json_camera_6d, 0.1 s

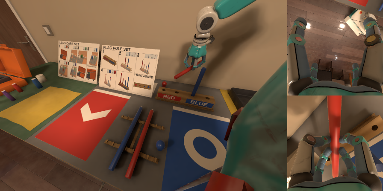R 274 -164 533, 18 58 80, -23 81 -53, 24, tips 0 -19 122, 18 0 122, 0 18 122, -19 0 122. L -444 -74 32, 0 78 63, 74 -42 52, 126, tips 0 73 123, 73 0 123, 0 -73 123, -73 0 123. Base. Head -42 39. Camera 1235, 0 -78 -63
{"right": {"position": [0.274, -0.164, 0.533], "rotation": [0.957, 0.089, -0.276, -0.229, 0.813, -0.535], "gripper": 0.024, "thumb": [0.000, -0.019, 0.122], "index": [0.018, 0.000, 0.122], "middle": [0.000, 0.018, 0.122], "ring": [-0.019, 0.000, 0.122]}, "left": {"position": [-0.444, -0.074, 0.032], "rotation": [-0.671, -0.467, 0.576, 0.741, -0.423, 0.521], "gripper": 0.126, "thumb": [0.000, 0.073, 0.123], "index": [0.073, 0.000, 0.123], "middle": [0.000, -0.073, 0.123], "ring": [-0.073, 0.000, 0.123]}, "base": [0.000, 0.000, 0.000], "head": [-0.733, 0.681]}

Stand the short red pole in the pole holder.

{"right": {"position": [0.260, -0.177, 0.518], "rotation": [0.978, -0.115, -0.175, 0.033, 0.908, -0.417], "gripper": 0.009, "thumb": [0.000, -0.006, 0.115], "index": [-0.004, 0.000, 0.110], "middle": [0.000, -0.003, 0.110], "ring": [0.003, 0.000, 0.110]}, "left": {"position": [-0.444, -0.074, 0.032], "rotation": [-0.671, -0.468, 0.575, 0.741, -0.423, 0.521], "gripper": 0.126, "thumb": [0.000, 0.073, 0.123], "index": [0.073, 0.000, 0.123], "middle": [0.000, -0.073, 0.123], "ring": [-0.073, 0.000, 0.123]}, "base": [0.000, 0.000, 0.000], "head": [-0.733, 0.681]}
